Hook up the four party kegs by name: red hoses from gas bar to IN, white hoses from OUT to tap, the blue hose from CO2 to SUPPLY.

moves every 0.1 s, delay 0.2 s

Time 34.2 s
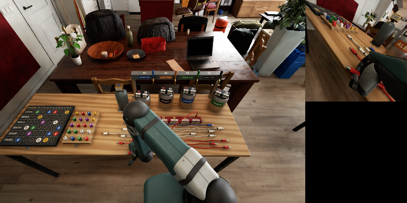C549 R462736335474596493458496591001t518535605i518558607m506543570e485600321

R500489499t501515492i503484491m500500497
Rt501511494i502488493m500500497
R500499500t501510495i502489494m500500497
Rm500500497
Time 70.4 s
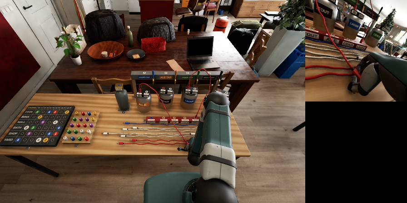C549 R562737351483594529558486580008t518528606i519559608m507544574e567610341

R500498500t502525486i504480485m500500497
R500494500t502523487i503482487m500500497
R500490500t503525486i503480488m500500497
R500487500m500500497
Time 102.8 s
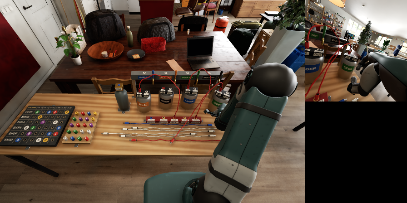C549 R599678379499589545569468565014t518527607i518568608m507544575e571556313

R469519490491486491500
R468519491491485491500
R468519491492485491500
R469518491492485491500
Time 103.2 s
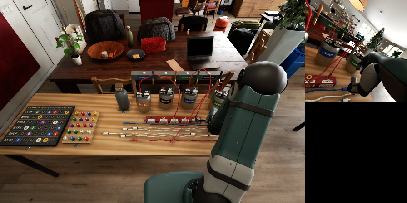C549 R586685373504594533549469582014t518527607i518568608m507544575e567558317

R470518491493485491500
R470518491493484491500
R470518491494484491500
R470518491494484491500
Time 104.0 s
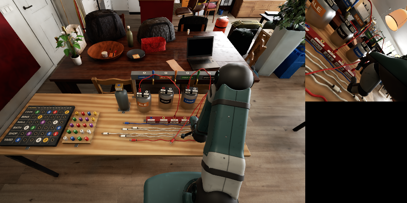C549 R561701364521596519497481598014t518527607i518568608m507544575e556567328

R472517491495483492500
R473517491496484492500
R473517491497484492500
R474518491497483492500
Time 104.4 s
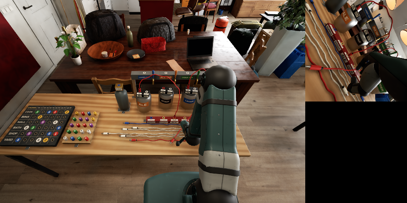C549 R551708360529594519471490595014t518527607i518568608m507544575e548572333

R476522492497484492500
R479527493497487494500
R484531494498491496500
R490531497499494497500
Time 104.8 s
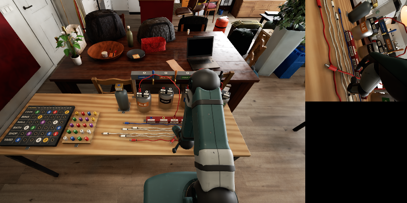C549 R541717357535591522450498587014t518527607i518568608m507544575e540581337

R495526498
R498519499500499500500
R499511499
R499504500
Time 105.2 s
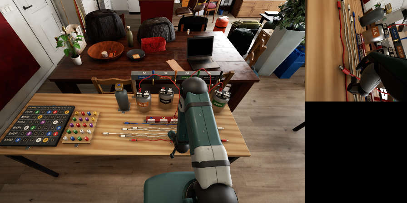C549 R539727356536590523445500584014t518527607i518568608m507544575e538593341

hold
hold
hold
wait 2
R500499500
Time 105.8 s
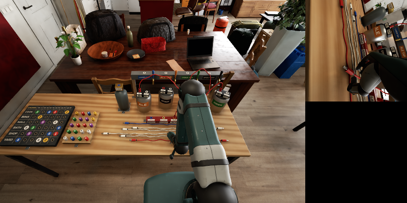C549 R539729356536591523446500584014t518527607i518568608m507544575e537594342

hold
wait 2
R498507504499500501500t500501500i500499500
R497514506499501501500
R498516505
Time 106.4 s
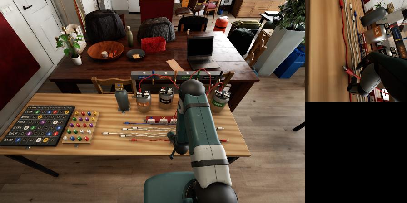C549 R538730357535591523446500584014t518527607i518567608m507544575e537594342

R499514502
R499508500
R499503499500500500500
hold
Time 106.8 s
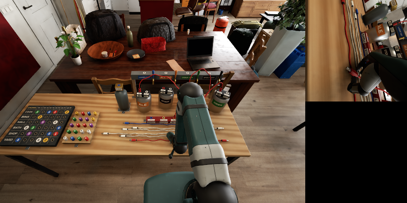C549 R538735358535591522446500584013t518527606i518567608m507544575e537599343

R500500500
Rt500504500i500495500
hold
R500501500t500504500i500495500
R500500500i501495500
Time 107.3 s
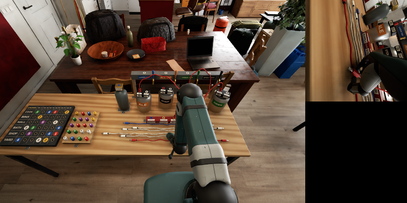C549 R538736358535591522446500584008t518530607i518563608m507544575e537600343

Rt500502500
R500500501499502502500t500501498i501496498m500500499
R499501501498504503500t501512493i502488492m500500497
R498500502497507506500t502521487i504481486
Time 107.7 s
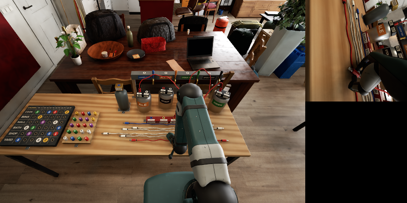C549 R538736358534592521447500585005t518531607i518560608m507544574e537599343

R498500503496510509500t503522488i505480486m500500497
R498500505495513510500i505478485m500500497
R497500505495514511500t503519490i505479486m500500497
R497500505496515511500t502518491i504480487m500500497
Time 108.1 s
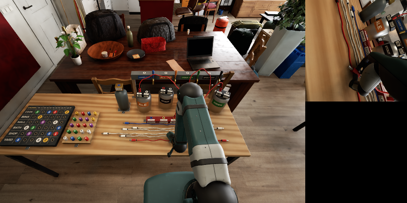C549 R536736359526596512459500591002t518535604i518559607m507544571e537597343

R498500505497515511500t501515493i504482489m500500497
R498501505497515511500t500513494i503485490m500500497
R498501505497515511500t500510495i502486492m500500497
R498501505498515511500t500509496i502488493m500500497
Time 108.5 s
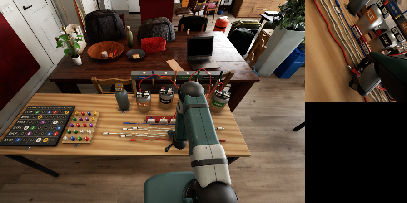C549 R535736360511599503479500598002t519535605i518559608m507544567e538596342

R499501506499515511500i499488494m500500497
R499501506500515511500t501508497i497490495m500501498
R499501506500515511500i501490495
R500502505501515511500t501507497i502491495
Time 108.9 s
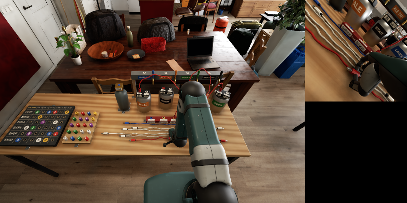C549 R534736362498600500498500600002t518534606i518559608m507544564e539596343

R500501505502515511500t501506497i502492496
R500501505502515511500t500505498i501493497
R500502505503515511500
R501501505504514511500
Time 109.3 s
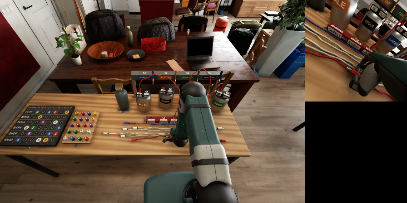C549 R533737365480598504523500597003t518534606i519559608m507545563e540598343

R501501506504514511500t500505498i501494497
R501502506505514512500
R501502505506514512500
R501502504507512511500t501505498
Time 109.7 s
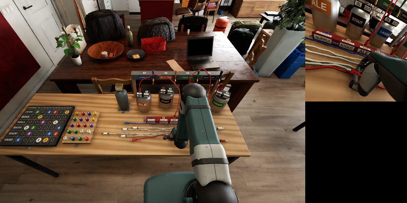C549 R533736367466593515542500591003t517533606i518558608m507545563e541601344

R501502504506511510500t501506497i501493497
R501502503505508508500
R501502502503505505500t500507497i501492497
R500501501502503503500
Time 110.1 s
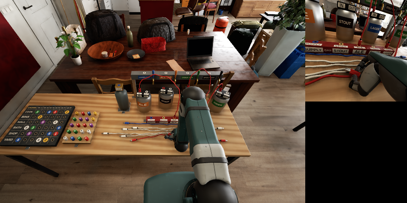C549 R533736369457586529556500583003t518533606i518558608m507545563e541606344

hold
R500502500500500500500i501493497
Rt500506497i501494497
hold
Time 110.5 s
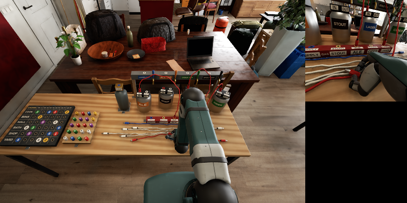C549 R533736370455584531558501581003t518533607i518558608m507545563e542607345

Rt501513494i502487493m500500502
Rt503521487i505480486
Rt504526483i506476482m500500501
R499501500m500500499
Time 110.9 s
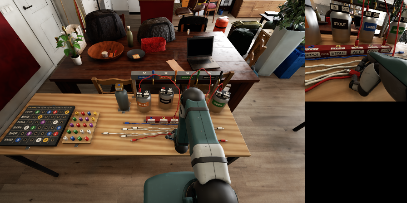C549 R533736370455584531558501581003t518533607i518558608m507545564e542607345

R499498500
R499493500t503526483
R500489500m500500499
R500487500
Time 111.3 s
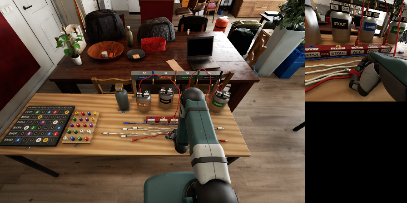C549 R533736369455584531558501581002t518534606i518557608m507545563e542606344

R500490500
hold
R500499500
hold
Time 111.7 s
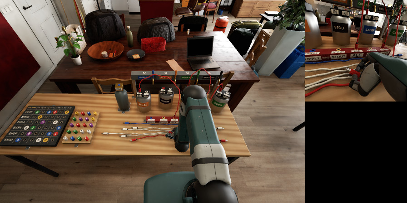C549 R533731369456584531558500581002t518534606i518557608m507545563e542602344

hold
hold
hold
hold
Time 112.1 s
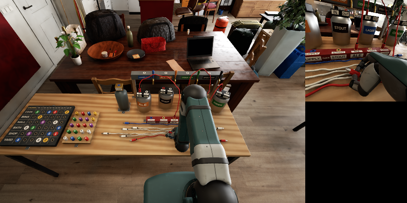C549 R533731370456584531558500582002t518534606i518557608m507545563e542602344

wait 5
R500497500501498498500
R499493500501496496500
R499487500502493492500
R500483500504490489500
R501481500504489487500
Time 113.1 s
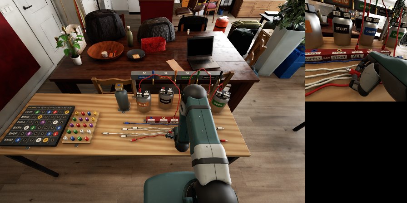C549 R533729370459586530553496585002t518534606i518557608m507545563e541599343

R503481501504488485500
R506482502505489484500
R509484503505489484500
R512485504504490484500
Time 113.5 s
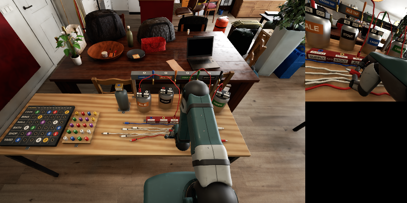C549 R534722370471591530538483591002t518534606i518557608m507545563e542592342

R515486504504491484500
R516487504504492483500
R517487504504492483500
R517487504504492482500
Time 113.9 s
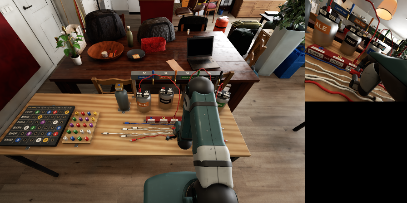C549 R541715372491594533517469593002t518534606i518557608m507545563e545588340

R516488504504492482500
R516489505504492482500
R515490506503493483500
R514492507503493483500
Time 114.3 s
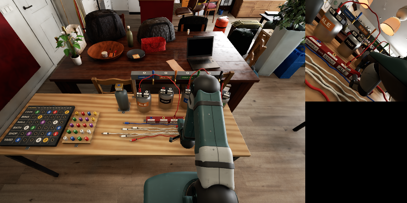C549 R547710373508592538499462592002t518534606i518557608m507545563e548584339

R513494510503492482500
R511497512503492482500
R510499514503492482500
R508502516503492482500
